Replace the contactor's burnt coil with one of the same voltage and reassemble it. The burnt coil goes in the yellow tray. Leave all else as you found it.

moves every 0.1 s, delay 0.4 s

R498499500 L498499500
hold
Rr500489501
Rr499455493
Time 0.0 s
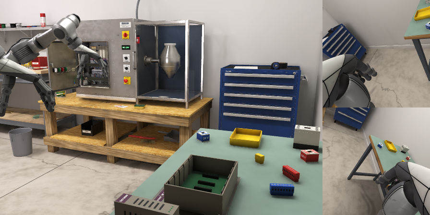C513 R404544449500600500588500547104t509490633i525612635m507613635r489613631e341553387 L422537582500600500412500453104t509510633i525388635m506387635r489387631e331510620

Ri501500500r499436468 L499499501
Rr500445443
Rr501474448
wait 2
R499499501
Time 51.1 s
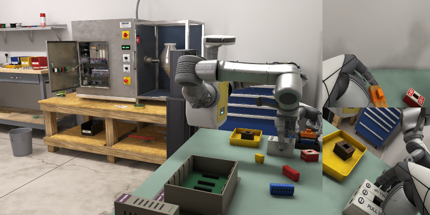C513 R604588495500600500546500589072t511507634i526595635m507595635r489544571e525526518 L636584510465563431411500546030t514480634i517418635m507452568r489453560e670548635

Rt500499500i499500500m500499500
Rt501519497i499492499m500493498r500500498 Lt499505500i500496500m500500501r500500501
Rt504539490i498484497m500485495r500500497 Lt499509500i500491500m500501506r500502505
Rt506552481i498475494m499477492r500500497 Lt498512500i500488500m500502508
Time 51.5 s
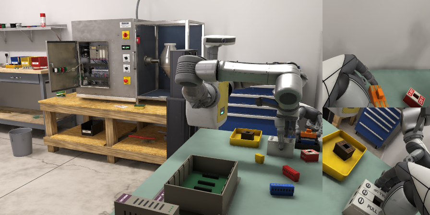C513 R605588495500600500546500589053t513516634i526585635m507585636r489544571e525526518 L636584510465563431411500546033t513482634i517416635m507452568r489453560e670548635

Rt505549482m499476492r500500497 Lt498511500i499489500m500502508r500501506
Rt506551480i497471493m499473491r500500497 Lt499506500m500500506r500501506
Rt506551480r500500497 Lm500499504r500501505
Rt506551480r500500497 Lr500502504
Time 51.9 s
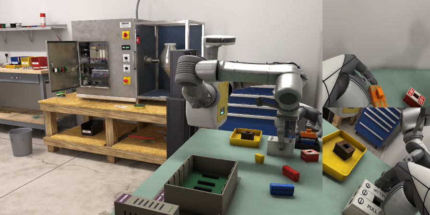C513 R605588495500600500546500589050t513518634i526584635m507584635r489544569e525526518 L636584510465563431411500546042t512488634i517410635m507452571r489454563e670549635

Rt506551480r500501497 Lm500500502r500501502
R499492501t506551479r500501497 L502497506t499503500i500497500
R499479501t506551479r500501497 L506493515t499505500i500495500
R500468502t506551479 L510490524t499503500i500498500
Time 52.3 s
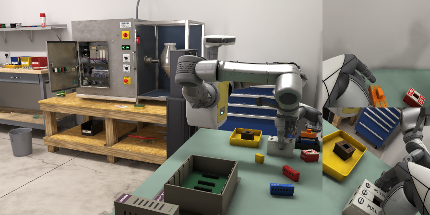C513 R605588495500600500546500589049t513518634i526584635m507584635r489544566e525526518 L636584510465563431411500546054t511497634i516401635m507453579r489456570e670549635

R500462503t506551479r500501498 L513488529t499504500i500496500
R502462504t506551479 L515488533499500500500t499506500i500494500
R507463505t506551479r500502499 L517488538
R517470510t506551479 L518488540
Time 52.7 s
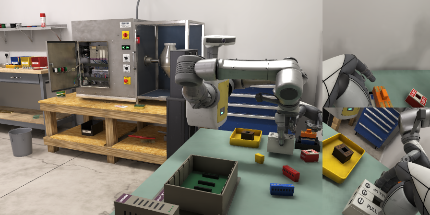C513 R604582495501600500546500589049t513518634i526584636m507584635r489545562e525526518 L638582514465563431411500546059t510500634i516398635m507453580r489457571e672548637

R529480516t506551479 L517488538500500501500
R537489520t506551479 L514490532
R540494521t506551479 L510492524
R539497521t506551479 L506494515500500500500
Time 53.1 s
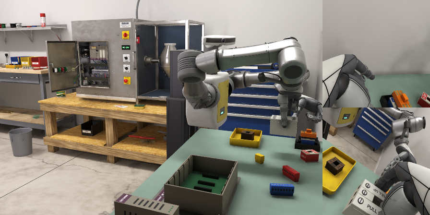C513 R607566496501600500546500589049t513519634i526584636m507584635r489546560e526522520 L645577529465562430411501545068t509506634i516391635m507453580r489457571e682545649

R537500519t506551479
R530503516t506551479
R520507511t506551479
R510507506t506551479
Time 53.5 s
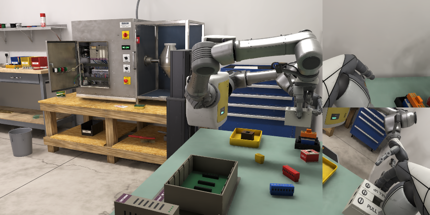C513 R624562504500600500546500589049t513519634i526584636m507584635r489547560e539515522 L652574541465562430411500545069t509507634i516391635m507453580r489457571e689542662

R503503504t506551479
Rt506551479
Rt506551479 L500499502
R499499501t506551480
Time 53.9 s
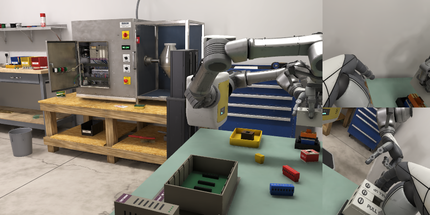C513 R635565509500600500546500589049t513519634i526584636m507584635r489547560e550512524 L652573542465562430411500545069t509507634i516391635m507453580r489457571e690542663

Rt506551480
R499500501t506551479
R499508501t506551479
R500518501500500501500t506551479
